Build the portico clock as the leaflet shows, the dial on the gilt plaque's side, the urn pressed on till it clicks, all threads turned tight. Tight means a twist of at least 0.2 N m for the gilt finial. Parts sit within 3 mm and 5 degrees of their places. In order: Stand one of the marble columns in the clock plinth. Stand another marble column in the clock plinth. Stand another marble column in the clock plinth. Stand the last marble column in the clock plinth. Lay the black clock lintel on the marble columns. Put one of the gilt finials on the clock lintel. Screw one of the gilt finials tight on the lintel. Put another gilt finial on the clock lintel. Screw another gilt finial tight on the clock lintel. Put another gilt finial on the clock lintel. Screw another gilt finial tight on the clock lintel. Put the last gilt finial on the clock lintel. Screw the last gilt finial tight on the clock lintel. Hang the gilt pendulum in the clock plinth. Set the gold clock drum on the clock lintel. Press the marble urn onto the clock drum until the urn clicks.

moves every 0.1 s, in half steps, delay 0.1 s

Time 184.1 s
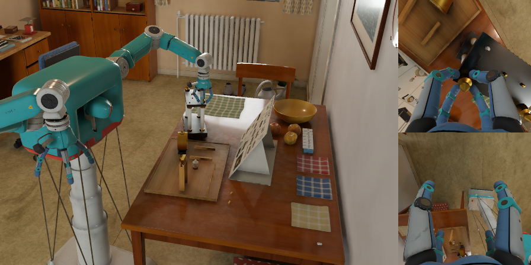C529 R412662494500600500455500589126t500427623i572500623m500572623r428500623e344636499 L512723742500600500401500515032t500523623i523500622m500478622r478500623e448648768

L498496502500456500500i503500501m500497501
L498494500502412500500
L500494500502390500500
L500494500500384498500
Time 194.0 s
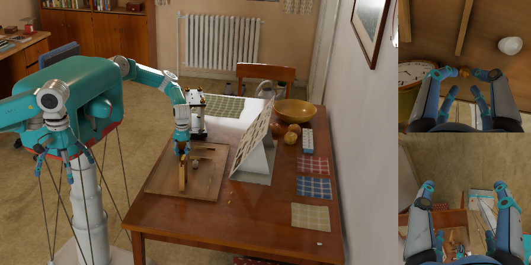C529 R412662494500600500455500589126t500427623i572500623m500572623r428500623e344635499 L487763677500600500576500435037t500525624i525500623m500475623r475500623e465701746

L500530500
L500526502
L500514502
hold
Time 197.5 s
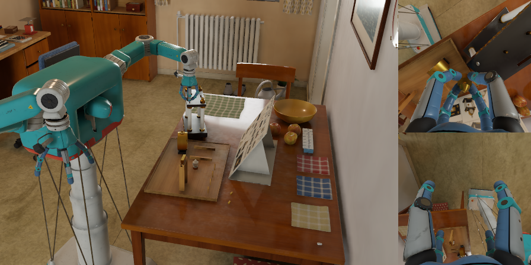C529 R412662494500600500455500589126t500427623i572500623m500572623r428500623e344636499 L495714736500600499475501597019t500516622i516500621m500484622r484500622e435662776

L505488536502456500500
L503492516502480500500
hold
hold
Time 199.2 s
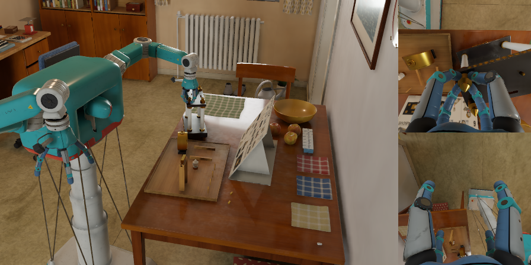C529 R411662494500600500455500589126t500427623i572500623m500572623r428500623e344636499 L495722741500600500447500585019t500517622i516500621m500484621r484500621e433665777

L500500498500584500500
L500500498500594500500
L500498498498594500500
L498498498498594500500
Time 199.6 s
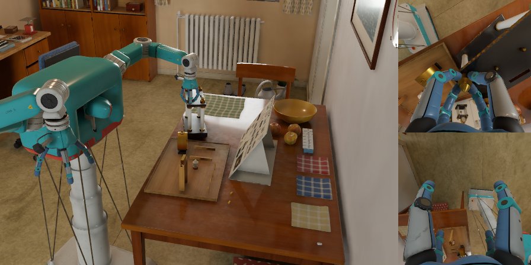C529 R411662494500600500455500589126t500427623i572500623m500572623r428500623e344636499 L495722741500600500503500600019t500517622i516500621m500485621r484500621e433665777

L498498498498596500500
L500498498500596500500
L500498498500594500500
L498500498498594500500
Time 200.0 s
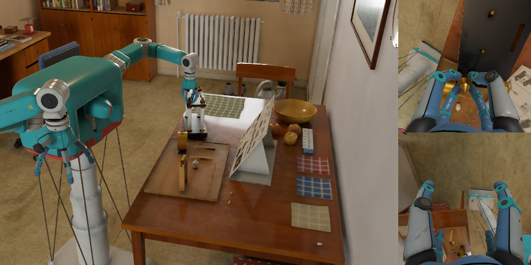C529 R411662494500600500455500589126t500427623i572500623m500572623r428500623e344636499 L495722741500600500566500575019t500517622i516500621m500484621r484500621e433665777

L498500498498596500500
L500498498498596500500
L500500498498596500500
L498500498498594500500t500489495i484501492r515501493
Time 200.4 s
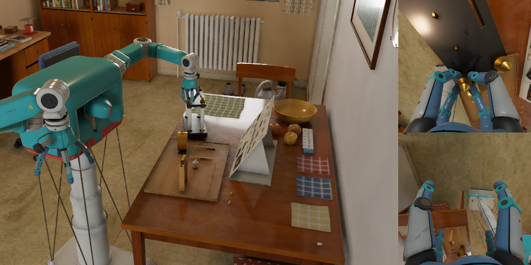C529 R411662494500600500455500589126t500427623i572500623m500572623r428500623e344636499 L495723741499600500599501515019t500517622i516500621m500484622r484500621e433665777

L498500498500594498500
L500500498500594500500
L500500498498596500500
L500500500498596500500
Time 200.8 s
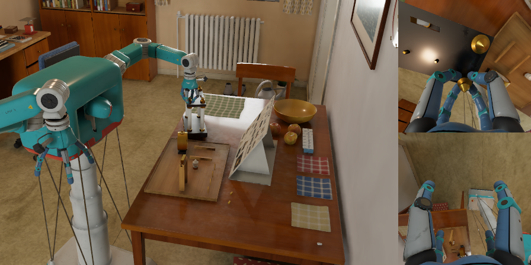C529 R411662494500600500455500589126t500427623i572500623m500572623r428500623e344636499 L495723741500600500586500449019t500516622i516500621m500484622r484500622e433665777

L498500500498594500500
L498498498500594500500
L500498498500596500500
L500500498498596500500
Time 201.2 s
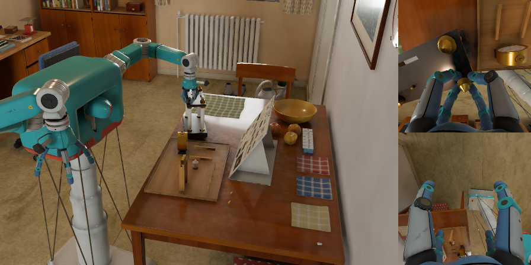C529 R412662494500600500455500589126t500427623i572500623m500572623r428500623e344636499 L495722741500600500533500406019t500516622i516500621m500484622r484500622e433665777

L498500498498594500500i484501492m501516491r516501492
L498500500500594500500
L500500500500596500500
L500498498500596502500
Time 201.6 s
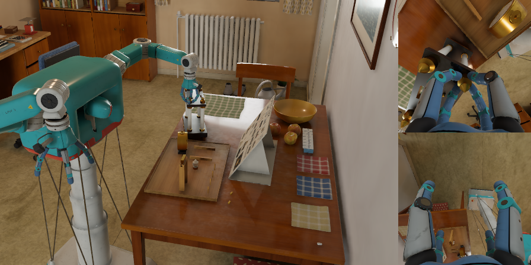C529 R411662494500600500455500589126t500427623i572500623m500572623r428500623e344636499 L495723741500600500465500406019t500516622i516500621m500484622r484500622e432666777

L500500498498594502500
L500500500498594500500
L498500500498594500500
L498500498500594500500
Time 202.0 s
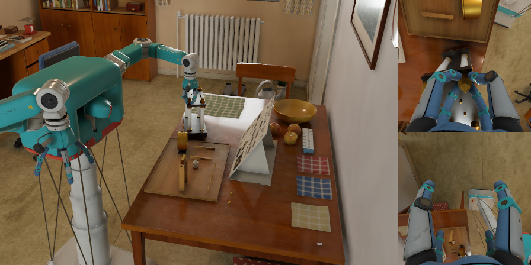C529 R411662494500600500455500589126t500427623i572500623m500572623r428500623e344636499 L495723741500600500413500451019t500516622i516500621m500484621r484500622e433665777

L500498498500594500500
L500500500498594500500
L500500500498578500500
L500500498500544500500
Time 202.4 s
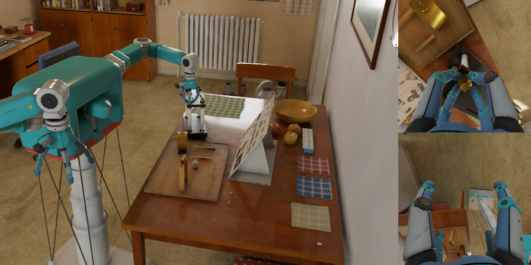C529 R411662494500600500455500589126t500427623i572500623m500572623r428500623e344636499 L496723741500600499401500517019t500517622i516500621m500484621r484500622e433666777

hold
hold
L500498500500500500500t500490495i487501493m500513493r514501492
Lt500496498i494500497m500506497r506500497
Lt500501500i501500500m500499500r499500500
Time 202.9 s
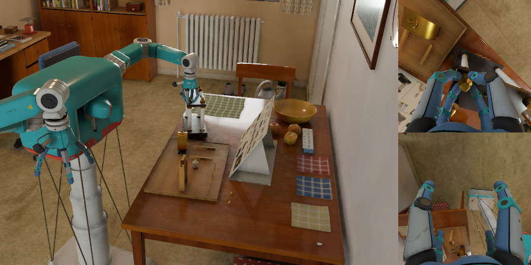C529 R411662494500600500455500589126t500427623i572500623m500572623r428500623e344636499 L496723741500600500404500529022t500518622i517500622m500483622r482500622e433665777

Lt500502500i502500500m500498500r498500500
Lt500503500i503500500m500497500r497500500
Lt500504500i504500500m500496500r496500500
Lt500506501i506500501m500494501r494500501
Lm500494501
Li504500501r496500501
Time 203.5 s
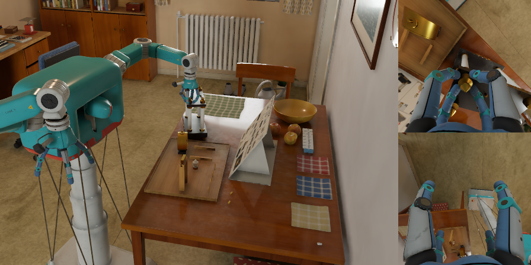C529 R412662494500600500455500589126t500427623i572500623m500572623r428500623e344636499 L496723741500600500404500529031t500523623i522500622m500479622r478500622e433665777

Li503500501m500497501
L498498500500496500500t500501500
L498496500500460500500
L498494500500416500500
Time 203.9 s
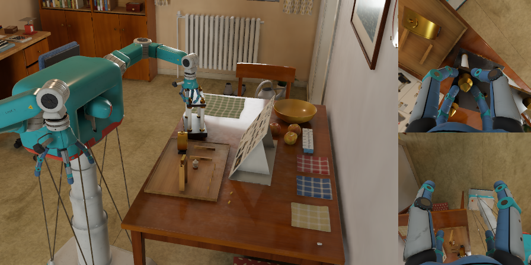C529 R412662494500600500455500589126t500427623i572500623m500572623r428500623e344636499 L496723741500600500403500524037t500525623i525500623m500475623r475500623e433665777

L498494500500390500500
L498494500502384500500
L498494500502384500500
L498496500502384500500
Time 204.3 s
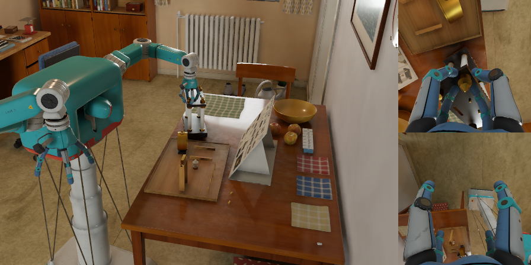C529 R411662494500600500455500589126t500427623i572500623m500572623r428500623e344636499 L495722741500600500415500448037t500526623i525500623m500475623r475500623e433666777

L498496502500384500500
L500496502500384500500
L500498500500382500500
L500498500502382500500
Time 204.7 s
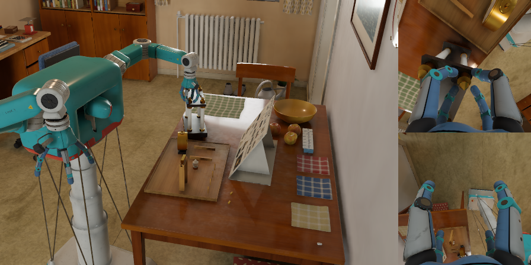C529 R411662494500600500455500589126t500427623i572500623m500572623r428500623e344636499 L495721741500600500484500401037t500526623i525500623m500475623r475500623e433666777

L498498500502384500500
L498498500502384498500
L498498500502384498500e500496500
L500498500500384500500
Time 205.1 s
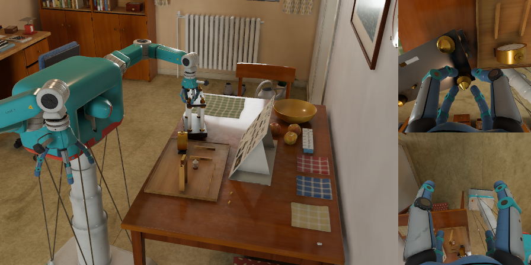C529 R411662494500600500455500589126t500427623i572500623m500572623r428500623e344636499 L495722741500600500565500424037t500526623i525500623m500475623r475500623e432666777

L500498500500384500500
L500498500500384500500
L498498500502384500500
L498498500502384500500
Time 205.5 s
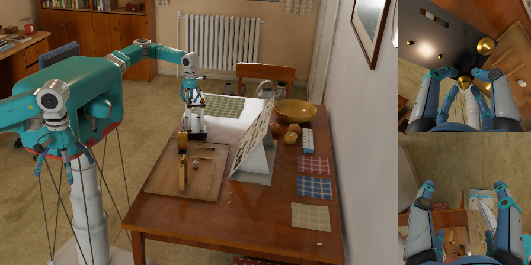C529 R412662494500600500455500589126t500427623i572500623m500572623r428500623e344636499 L495722741500600500600500500037t500526623i525500623m500475623r475500623e433667777

L500498500502384500500
L500498500500382500500
L500496502500382500500
L498496502502384500500
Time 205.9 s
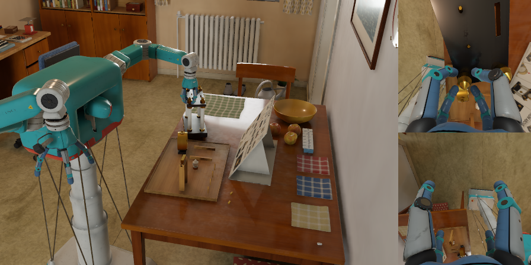C529 R412662494500600500455500589126t500427623i572500623m500572623r428500623e344636499 L495722741500600500565500576037t500526623i525500623m500475623r475500623e432668777

L498498500502384500500
L500498498502384500500t500497500i498500500m500502500r502500500
L500502500500384500500t500489500i489500500m500511500r511500500
L500504502500388498500t500497499i496500499m500504499r504500499
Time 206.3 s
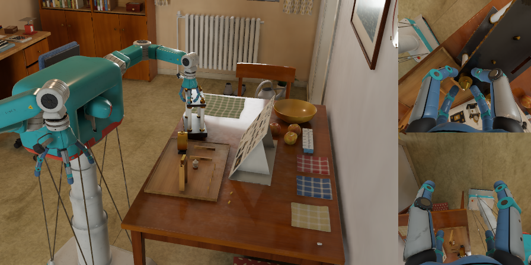C529 R411662494500600500455500589126t500427623i572500623m500572623r428500623e344636499 L495721741500600500485500599035t500524623i524500623m500476623r476500623e433668777

L498504502500422500500t500498500i499500500m500502500r502500500e500496500
L498500500500468500500t500499500i495500500m500505500r505500500
Lt500501500i496500500m500504500r504500500
L500498500500500500500i495500500m500505500r505500500
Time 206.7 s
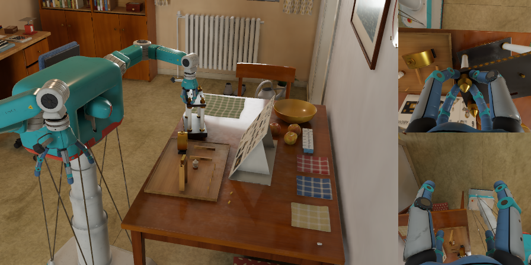C529 R411662494500600500455500589126t500427623i572500623m500572623r428500623e344636499 L495723741500600500443500582025t500520623i519500623m500481623r481500624e432668777

Lt500498499i498500499m500503499r504500498
L498498500t500492497i490500495m500510495r511500495
Lt500487495i483500491m500517491r518500491
Lt500488495m500517491r518500490
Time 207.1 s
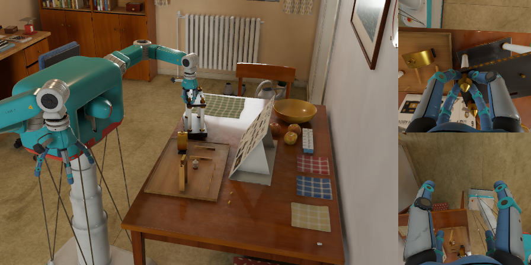C529 R412662494500600500455500589126t500427623i572500623m500572623r428500623e344636499 L495723741500600500443500582020t500517622i516500623m500484623r482500623e432668777

Lt500492497i487500494m500513494r515500493
Li488500494m500513493
Lt500492496
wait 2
L498496500500544500500
L498496500500588500500
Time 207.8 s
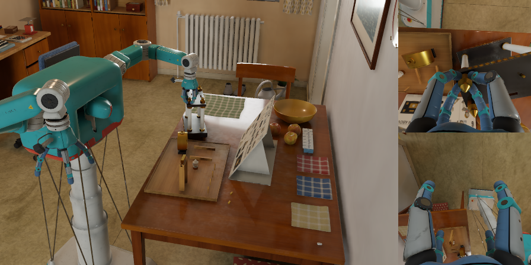C529 R412662494500600500455500589126t500427623i572500623m500572623r428500623e344636499 L495723741500600500446500584020t500517622i516500622m500484623r483500623e432668777

L498498500500606500500
L498498500498608500500
L498496502498608500500
L498498502498608500500
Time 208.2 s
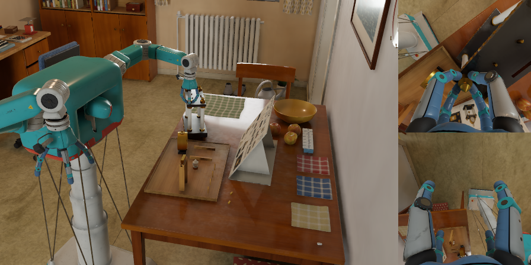C529 R412662494500600500455500589126t500427623i572500623m500572623r428500623e344636499 L495723741500600500520500598020t500517622i516500622m500484622r483500623e432667777

L498498500500608500500
L498498500500608500500
L498498500500610500500t500491496m499512494r515499492
L498496500498608500500
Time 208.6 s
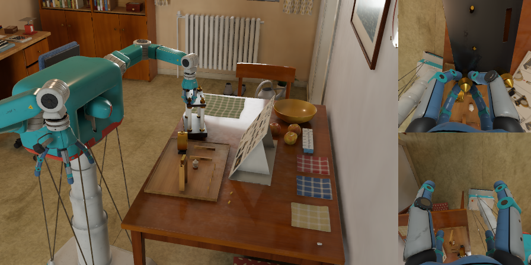C529 R412662494500600500455500589126t500427623i572500623m500572623r428500623e344636499 L495723741500600500584500554020t500518622i516500622m500484622r483500623e432667777

L498498500498608500500i487499494m499513494r516499492
L498498500498608500500t500489495i485499493m499515493r518499491
L498496500500608500500t500488494i483499491m499517492r519499490
L500498500500608500500t500487493i482499490m499517491r520499489
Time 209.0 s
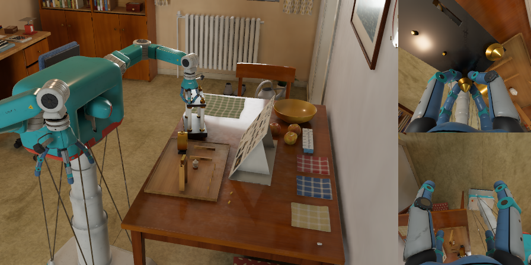C529 R412662494500600500455500589126t500427623i572500623m500572623r428500623e344636499 L495723741500600500597500477020t500517622i516500623m500484623r483500623e432667777

L500498500500608500500m499517490
L498498500498608500500t500489495i485499492m499515492r517499491
L498498500498608502500t500491496i488499494m499512494r514499493
L498498500500608502500i487499494m499513494r515499493
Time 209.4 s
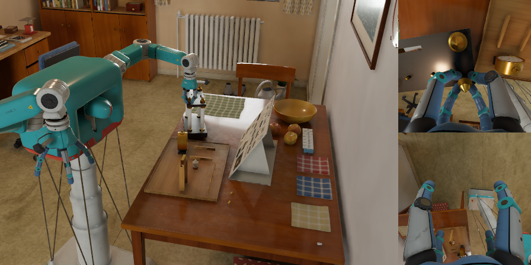C529 R412662494500600500455500589126t500427623i572500623m500572623r428500623e344636499 L495723741500600500551500414019t500517622i516500623m500484623r483500623e432667777

L498498500500608500500t500489495i484499492m499515492r517499491
L498498500498608500500t500491496i487499494m499512494r514499493
L498498500498608500500t500490496i485499493m499514493r516499492
L498498500500608500500t500489494i483499491m499516491r518499490
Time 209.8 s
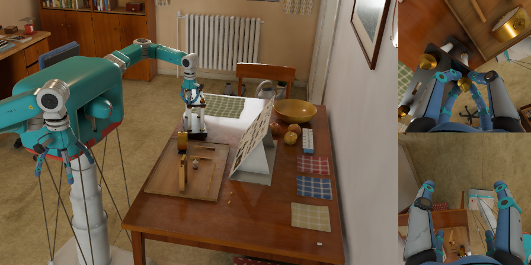C529 R412662494500600500455500589126t500427623i572500623m500572623r428500623e344636499 L495723741500600500474500403020t500517622i516500623m500484623r483500623e432666777

L498498500500608500500t500487493i482499490m499518490r520499489
L498498500500608500500i482499490m499518490r520499489
L498498500500608500500t500490495i484499492m499515492r517499491
L498498500500610502500t500494497i490499496m500510496r511499495
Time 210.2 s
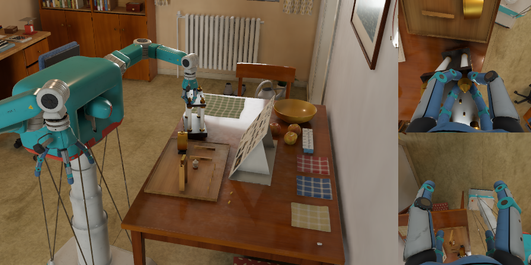C529 R412662494500600500455500589126t500427623i572500623m500572623r428500623e344636499 L495723741500600500413500451019t500516622i516500622m500484623r483500623e432666777

L498498500498610502500t500498499i497500499m500503499r504500499
L498498500498600500500t500501500i501500500m500499500r499500500e500494498
L498498500500562500500t500502500i502500500m500498500r498500500
L498498500500524500500t500503500i503500500m500497500r497500500
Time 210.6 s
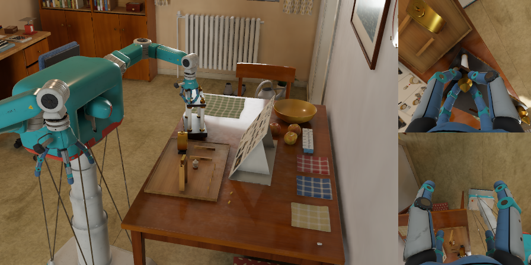C529 R412662494500600500455500589126t500427623i572500623m500572623r428500623e344636499 L495723741500600500403500523023t500518622i518500623m500482623r482500624e433665777

L500498500t500504500i504500500m500497500r496500500
Lt500505501i507500500m500493500r493500500
Lt500505501m500494500r495500500
L500496500502470500500
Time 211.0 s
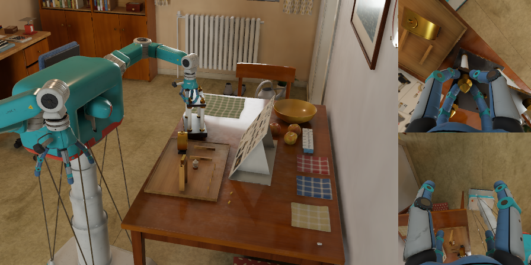C529 R411662494500600500455500589126t500427623i572500623m500572623r428500623e344636499 L495723741500600500404500528032t500523623i522500623m500477623r477500623e433665777

L500494500502424500500
L500492500500394498500t500501500
L500492500500384498500
L498494502500384500500
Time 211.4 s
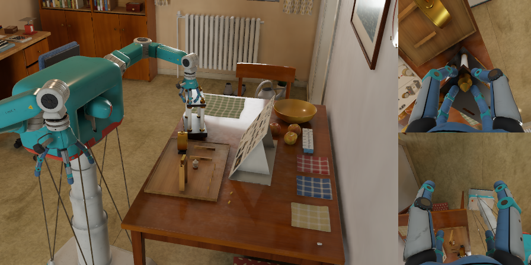C529 R412662494500600500455500589126t500427623i572500623m500572623r428500623e344636499 L495722741500600500404500471037t500525623i525500623m500474623r475500623e433665777

L500494502500384500500
L500496500502384500500
L498496500502384500500
L498496500502384498500
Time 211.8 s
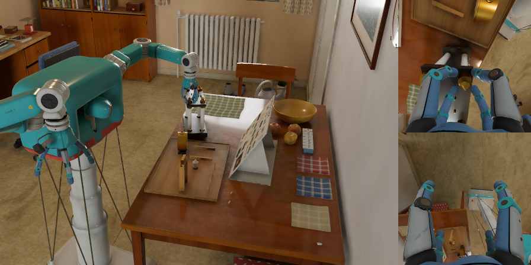C529 R411662494500600500455500589126t500427623i572500623m500572623r428500623e344636499 L495722741500600500459500409038t500525623i525500623m500474623r475500623e433665777

L498498500500382498500
L500498500500382498500e500494498
L500498500500384500500
L500498500500384500500
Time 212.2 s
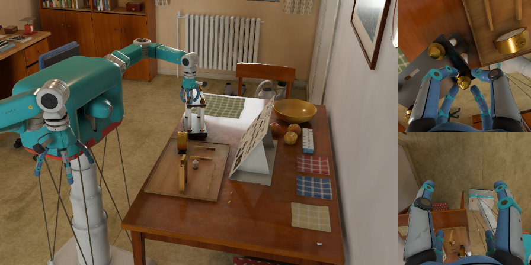C529 R411662494500600500455500589126t500427623i572500623m500572623r428500623e344636499 L495721741500600500544500410038t500525623i525500623m500474623r475500623e433665777

L498498500500384500500
L498498502500384500500
L500498500502384498500
L500498500502384498500
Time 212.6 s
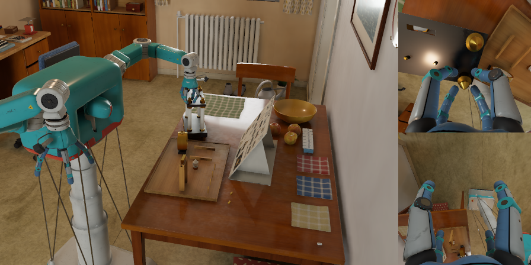C529 R411662494500600500455500589126t500427623i572500623m500572623r428500623e344636499 L495722741500600500597500474038t500525623i525500623m500474623r475500623e433666777

L498496500500384500500
L498498500500384500500
L500498500500384500500
L500498500500384500500
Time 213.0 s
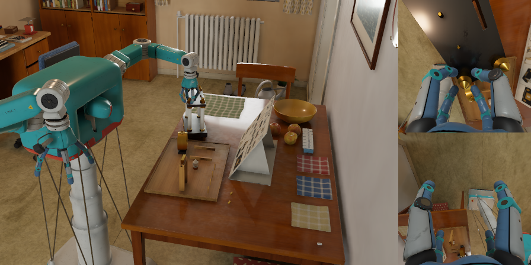C529 R411662494500600500455500589126t500427623i572500623m500572623r428500623e344636499 L495722741500600500583500556038t500525623i525500623m500474623r475500623e433666777

L500498502500382500500
L498498502502382500500
L498498500502384500500t500499500i499500500m500501500r502500500
L500500500500384498500t500491500i491500500m500510500r510500500
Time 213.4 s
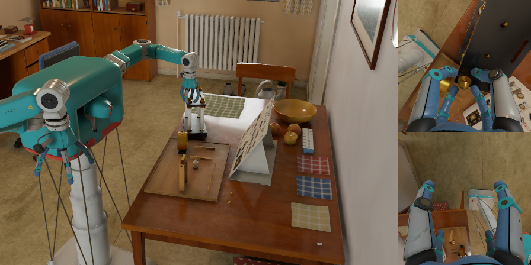C529 R411662494500600500455500589126t500427623i572500623m500572623r428500623e344636499 L495722741500600500510500599038t500525623i525500623m500474623r475500623e433667777

L500504500500384498500t500488500i488500500m500512500r512500500e500498500
L498504500500414500500t500498499i497500499m500504499r504500499
L498500500500460500500t500493497i490500496m500511495r511500495
Lt500489494i485500492m500516492r517500491
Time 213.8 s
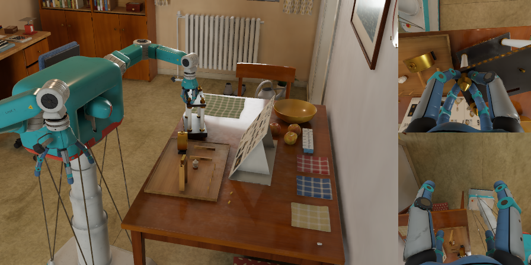C529 R411662494500600500455500589126t500427623i572500623m500572623r428500623e344636499 L495722741500600500444500583023t500519623i518500623m500482623r482500624e432667777

Lt500490496i486500494m500514494r515500493
hold
L500496500500528500500m500513494
L500498500500572500500t500491496r515500493
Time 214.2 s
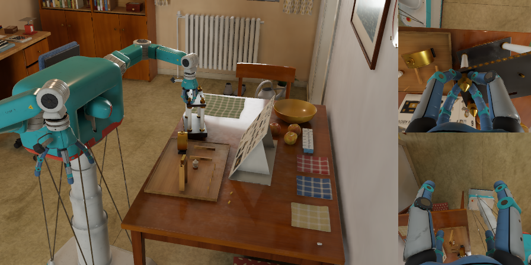C529 R412662494500600500455500589126t500427623i572500623m500572623r428500623e344636499 L495723741500600500445500583019t500517622i516500622m500484622r483500623e432667777

L498498500500600500500i487500494
L498498500500606500500i486500493m500513493
L498498500500608502500t500490495m500514493r516500492
L498498500500608502500
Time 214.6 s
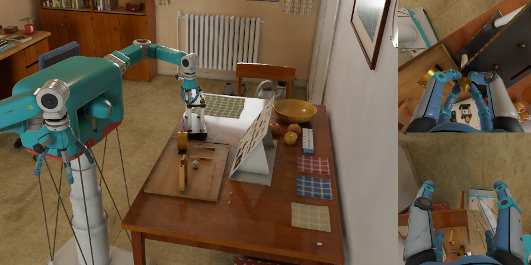C529 R412662494500600500455500589126t500427623i572500623m500572623r428500623e344636499 L495723741500600500513500599019t500517622i516500622m500484622r484500623e432667777

L498498500500608500500i485500493
L498498500500608500500t500489495i485500492m500515492
L498498500500608500500r517500491
L498498500498608502500i484500492
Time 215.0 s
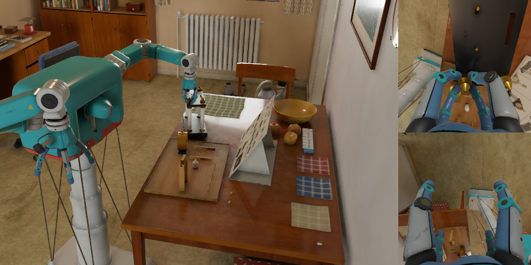C529 R412662494500600500455500589126t500427623i572500623m500572623r428500623e344636499 L495723741500600501580499560019t500517622i516500622m500484622r484500623e432666777

L498498500498608502500m500516492
L498498500500608500500t500488494i483500491m500517491r519500490
L498498500500608500500
L498498500500608500500
